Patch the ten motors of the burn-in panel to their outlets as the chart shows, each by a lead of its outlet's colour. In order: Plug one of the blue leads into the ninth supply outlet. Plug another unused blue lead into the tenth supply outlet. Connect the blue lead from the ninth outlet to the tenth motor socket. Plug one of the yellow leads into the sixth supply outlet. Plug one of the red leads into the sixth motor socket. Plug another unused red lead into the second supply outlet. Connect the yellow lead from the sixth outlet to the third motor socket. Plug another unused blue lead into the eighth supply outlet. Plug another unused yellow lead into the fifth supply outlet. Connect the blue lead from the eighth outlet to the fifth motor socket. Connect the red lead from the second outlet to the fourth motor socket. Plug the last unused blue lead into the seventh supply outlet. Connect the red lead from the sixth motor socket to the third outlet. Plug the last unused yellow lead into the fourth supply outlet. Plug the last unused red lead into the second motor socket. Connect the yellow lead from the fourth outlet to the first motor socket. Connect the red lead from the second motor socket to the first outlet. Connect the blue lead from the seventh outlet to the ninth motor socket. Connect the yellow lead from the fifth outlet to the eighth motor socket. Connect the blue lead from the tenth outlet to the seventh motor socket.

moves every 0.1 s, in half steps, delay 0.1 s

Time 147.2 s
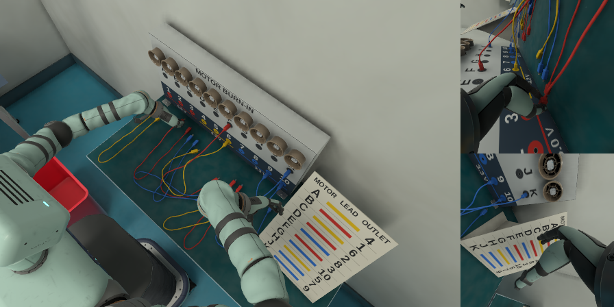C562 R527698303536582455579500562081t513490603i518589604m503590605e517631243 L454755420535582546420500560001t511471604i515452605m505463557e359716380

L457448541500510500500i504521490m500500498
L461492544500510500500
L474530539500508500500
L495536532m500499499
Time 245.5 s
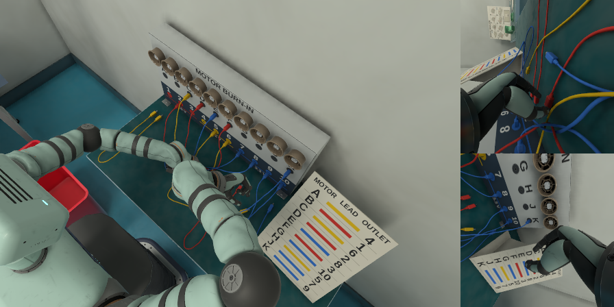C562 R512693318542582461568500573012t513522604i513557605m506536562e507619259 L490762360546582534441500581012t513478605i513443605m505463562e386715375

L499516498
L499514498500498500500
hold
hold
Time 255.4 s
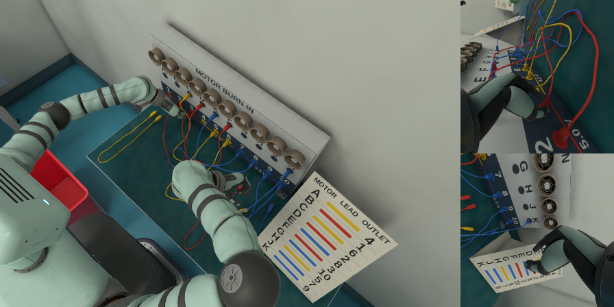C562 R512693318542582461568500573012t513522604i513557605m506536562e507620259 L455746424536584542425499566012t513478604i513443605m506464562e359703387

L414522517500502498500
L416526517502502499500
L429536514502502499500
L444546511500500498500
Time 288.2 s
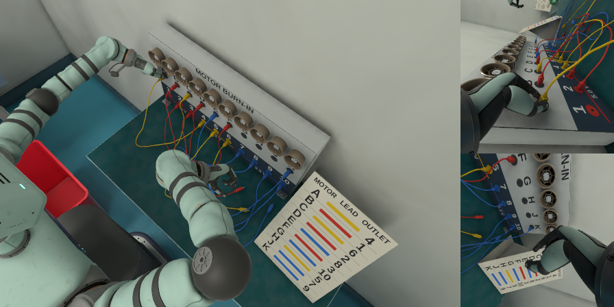C562 R502693324542582461569499572012t513522604i513557605m506536562e497620266 L438722449554580528424531558000t516469604i513450605m505462553e352698398

L494496492
hold
Lt504473487
hold
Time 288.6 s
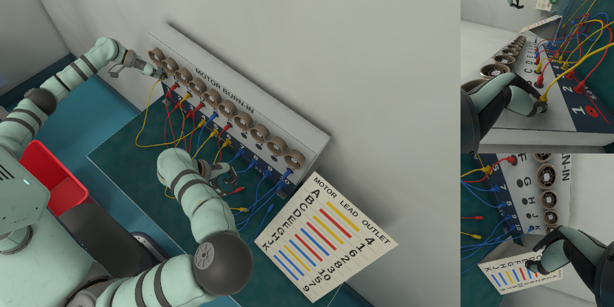C562 R503694325542582461569500572012t513522604i513557605m506536562e497619266 L438722449553580528424531557001t514470604i513450605m505462553e349699397

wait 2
Lt504476489i505523489
Lt502490497i502510497
Lt500501500i500499500
Lt500501500
L497496495t500502500i500499500
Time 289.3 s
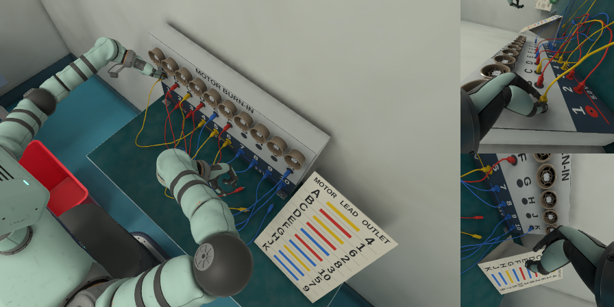C562 R503693325542582461569500572012t513522604i513557605m506536562e497619266 L438722448553580528424531557002t514471604i513449606m505462553e349699397

Lt500502500i500499500
Lt500505500i500497500
Lt500506500i500495499m500500503
Lm500501504
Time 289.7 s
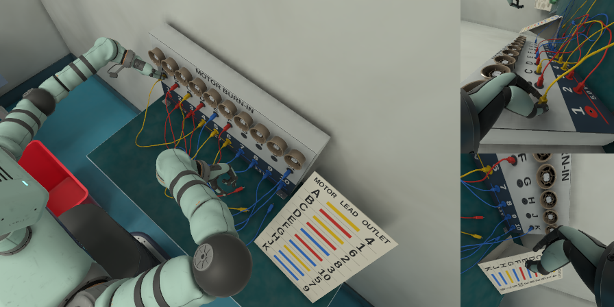C562 R502693325542582461569500572012t513522604i513557605m506536562e497619266 L437722448553580529424531557006t513474604i513447606m505462553e349699397

Li500498500m500501507
Lm500501506
L492484492
L481468483
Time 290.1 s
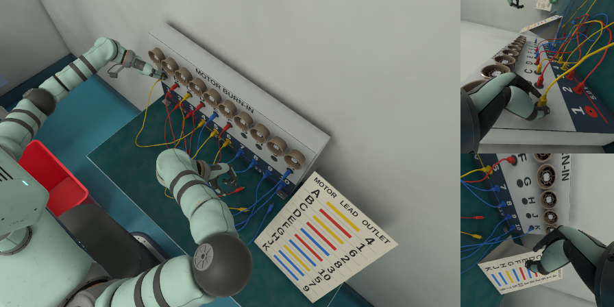C562 R503693325542582461569500572012t513522604i513557605m506536562e497619266 L437722448553580529424531557012t513478604i513443605m505464560e349699397

L475468465501502502500m500499502
L478480444503504503500e448492496
L497500427507508506500
L520520416508512510500
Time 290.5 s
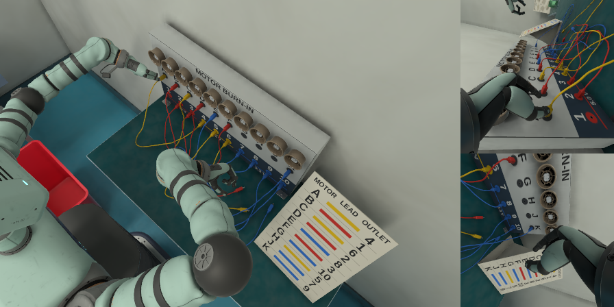C562 R502693325542582461569500572012t513522604i513557605m506536562e497619266 L433717441552580530424529558013t513478604i513443605m505463562e339697397

L533532413509514512500
L535534412512514511500
L533532411512514511500
L531530411512516511500
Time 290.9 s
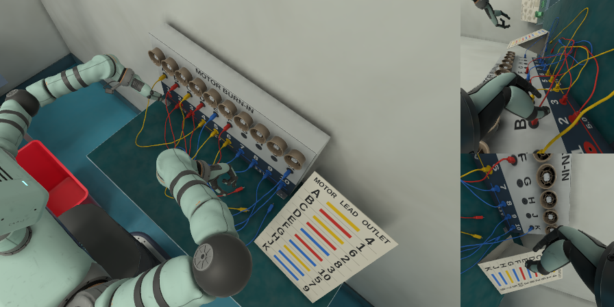C562 R503693325542582461569500572012t513522604i513557605m506536562e497620266 L439724423549582532428517567013t513478604i513443605m505463563e336699396

L531530413514514510500
L530530415514514510500
L527524430510512509500
L520518449507508506500
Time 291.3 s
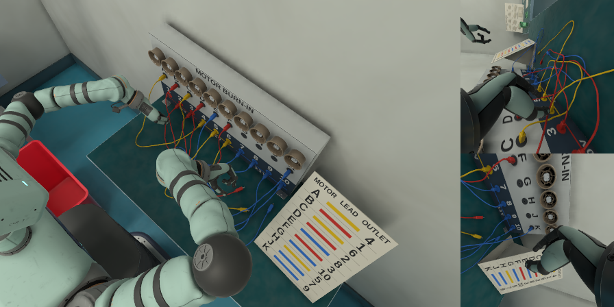C562 R502693325542582461569500572012t513522604i513557605m506536562e497619266 L445731404546582535434504575013t513478604i513443605m505463563e340701395

L509508469503504503500
hold
hold
hold
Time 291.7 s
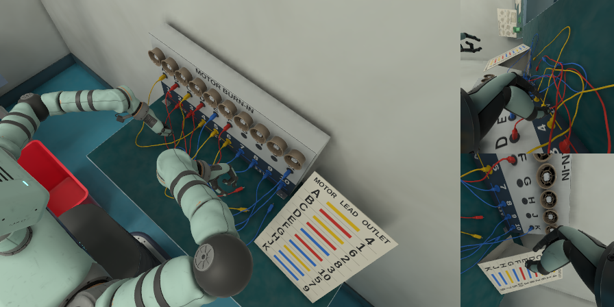C562 R503693325542582461569500572012t513522604i513557605m506536562e497620266 L448734397545582537437500578013t513478604i513443605m505463563e343703395

B500498500
B500488500
B500473500
B501460501
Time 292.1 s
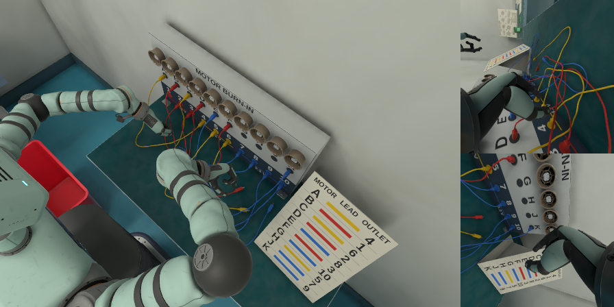C562 R503693324542582460569500572012t513522604i513557605m506536562e499620264 L449734397545582536437500578013t513478604i513443605m505463563e345703394

B501451501
B501446500
B501448500
B501455501
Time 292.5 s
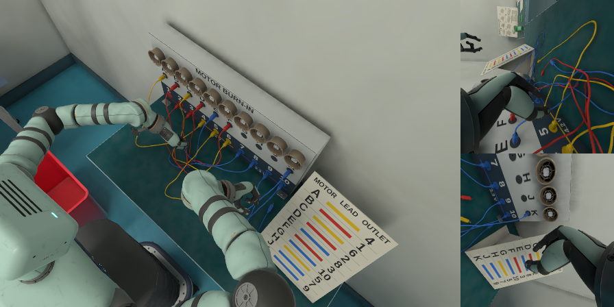C562 R520694309541582461569500572012t513522604i513557605m506536562e514620251 L466734382544582537437500578013t513478604i513443605m505463563e361703380

B501466501
B500481500
hold
hold
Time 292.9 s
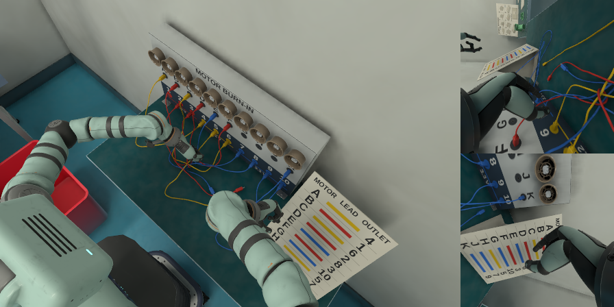C562 R532694300541582461569500573012t513522604i513557605m506536562e525619242 L477734372544582537437499577013t513478604i513443605m505463563e371703371

hold
hold
hold
hold
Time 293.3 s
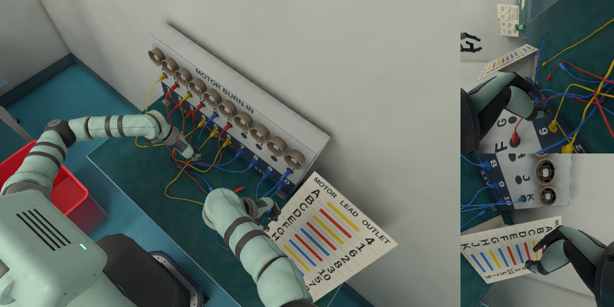C562 R530693301542582461569500573012t513522604i513557605m506536562e526620242 L476734373545582536437500578013t513478604i513443605m505463563e371703370

hold
hold
hold
hold
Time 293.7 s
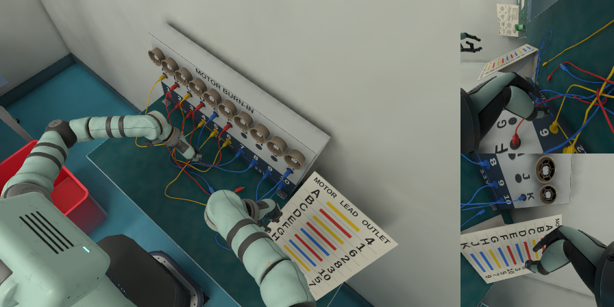C562 R531693300542582461569500573012t513522604i513557605m506536562e526620242 L476734373545582537437500578013t513478604i513443605m505463563e371703370

L520506486500504500500
L542518471500508500500
L561528461500512500500
L572534455500514500500
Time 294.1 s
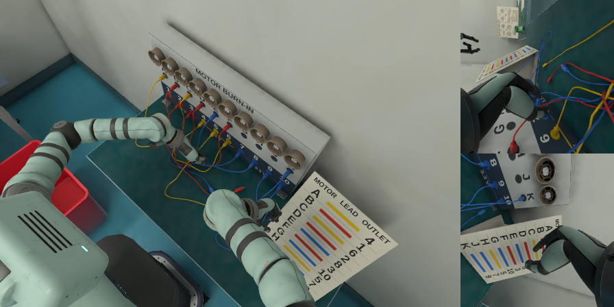C562 R531693300542582461569500573012t513522604i513557605m506536562e526620242 L481736370546582535439500579013t513478604i513443605m505463563e376705370

L577534452500514500500
L576534450500514500500t499500500
L576536448502514499500
L576536450502514499500
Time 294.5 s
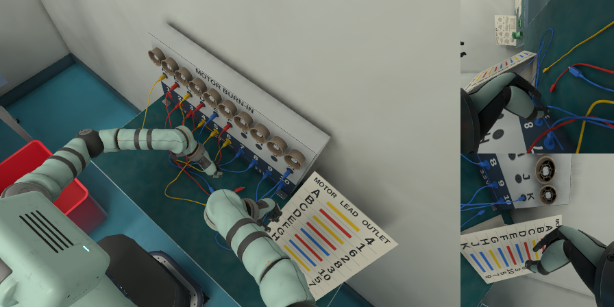C562 R531693300542582461569500573012t513522604i513557605m506536562e526619242 L497745360549582529448500586013t513478604i513443605m505463563e393710366

L568542456500512498500
L553550465500510500500
L530548478500506500500
L508542492
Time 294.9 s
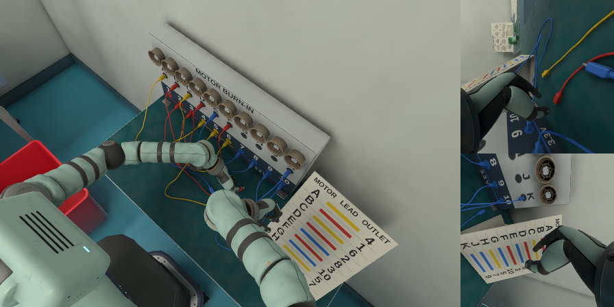C562 R531693300542582461569500573012t513522604i513557605m506536562e526619242 L512755351551582525457500590013t512478604i513443605m505463563e409714358

L499524498
hold
hold
hold
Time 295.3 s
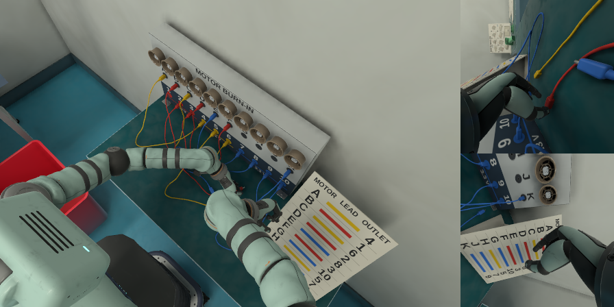C562 R531693300542582461569500573012t513522604i513557605m506536562e526619242 L514762350552582524458500591013t512478604i513443605m505463563e411717355

L498506501
L498514501500498498500
L498516501
L498514500500498500500
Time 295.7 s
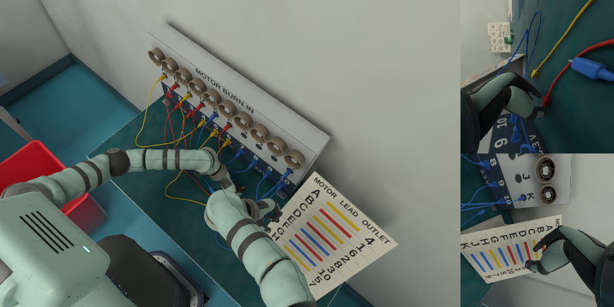C562 R531693300542582461569500573012t513522604i513557605m506536562e526619242 L514764350552582525457500590013t512478604i513443605m505463563e411718354

L498506500
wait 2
L498496500t501498500i500503500
Lt500495500i500505500
Li500505500
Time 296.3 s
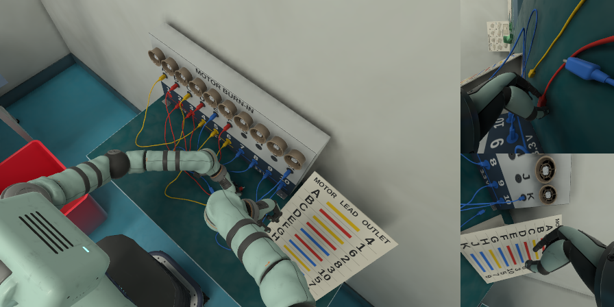C562 R531693300542582461569500573012t513522604i513557605m506536562e526620242 L514766350552582525456500590012t512478604i513443605m505463563e411719353

Lt500496500i500505500
Lt500496500i500506500
Lt500496500i501506500
L498496500t500496500i500502500
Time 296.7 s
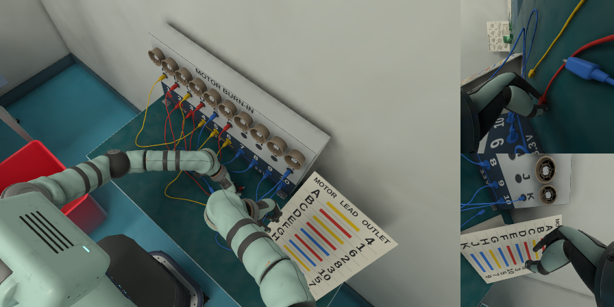C562 R531693300542582461569500573012t513522604i513557605m506536562e526619242 L514766350552582525456500590004t513473604i513449606m505463563e411718353

Lt500495499i501507498m500500499
L498492500t501489496i502513495m500500497
L499472498t501489496i502514495
L499448498t501491497i502511496m500500497
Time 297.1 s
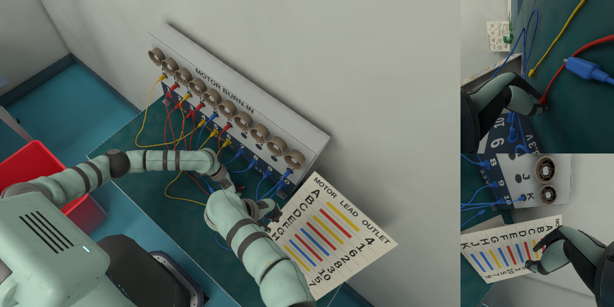C562 R531693300542582461569500573012t513522604i513557605m506536562e526620242 L513765350552582525456500590002t513472605i513451606m505463561e411718354

L496422499m500500497
L489408504500498500500
L466422515500494500500t501488496i502512496m500500497
L438446528500492500500t502485494i503514494
